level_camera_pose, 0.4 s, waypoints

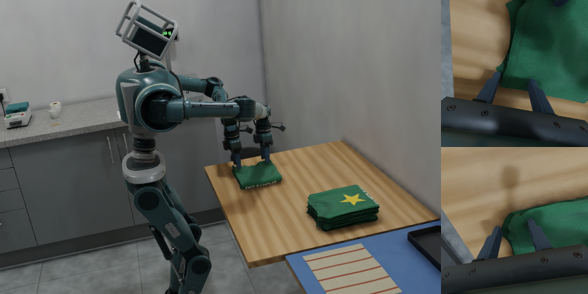R 97 931 1990, -2 99 -12, 22 -11 -97, 48. L -29 932 1963, 7 99 -9, 21 -10 -97, 52. Base. Camera 970, -4 39 92, 99 11 0
R524733748498599488522489403048 L493733741507599491521490403052 B500500500

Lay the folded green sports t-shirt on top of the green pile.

R524736747498599487522488403048 L493736741507599491521489403052
